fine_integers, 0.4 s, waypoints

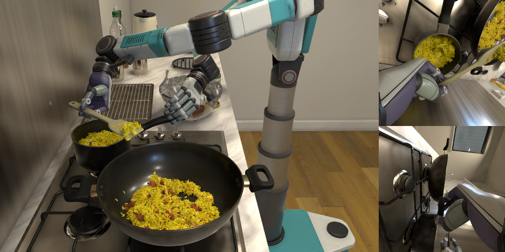R 419 372 1035, 77 37 -52, -31 93 21, 20, tips 15 31 121, 22 67 122, 4 67 122, -12 63 120, -28 66 108. L 645 444 1095, 37 93 0, 9 -4 100, 3, tips 15 -40 121, 24 -59 122, 6 -56 122, -8 -29 64, -17 -31 56. Camera 373 1307 1514, -1 -88 -48, -100 1 0
41922,37193,103482,-2178,21344,4143,2046,1493,3136,12142,2168,6677,12244,396,6686,12239,-1237,6289,11991,-2753,6632,10766,64466,44369,109471,4900,20271,20692,276,1508,-3964,12141,2413,-5874,12203,594,-5606,12237,-774,-2881,6373,-1706,-3066,5595

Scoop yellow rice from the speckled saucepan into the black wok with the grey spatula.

41932,37208,103503,-2194,21352,4128,578,1527,5373,11224,2062,5293,11876,458,5796,11946,-1235,6295,11990,-2746,6692,10765,61855,49918,111078,3073,21058,20404,0,1388,-6082,11133,2189,-4687,11817,537,-4647,11771,-793,-2895,6231,-1660,-3065,5659
